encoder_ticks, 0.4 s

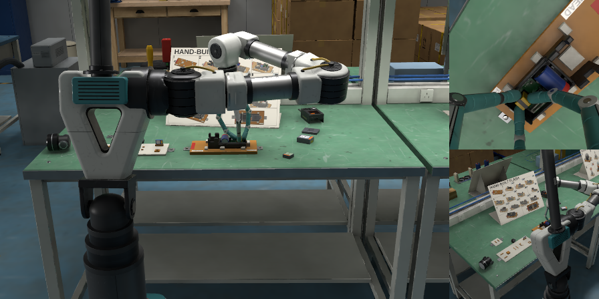R joints 104 83 -77 133 -86 106 -144, 367 -330 843, 1 -14 -99, 97 24 -3, 13, tips 0 -12 198, 7 8 196, -17 2 199. Torso joints 179. Base. Camera -1201 -416 1398, 93 8 -35, 8 -100 -2
3232,2989,1173,3562,1068,3252,405,13,0,-12,198,7,8,196,-17,2,199,179,0,0,2048

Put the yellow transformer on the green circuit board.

3231,2989,1172,3561,1066,3252,405,18,0,-14,198,10,9,197,-18,3,199,179,0,0,2048
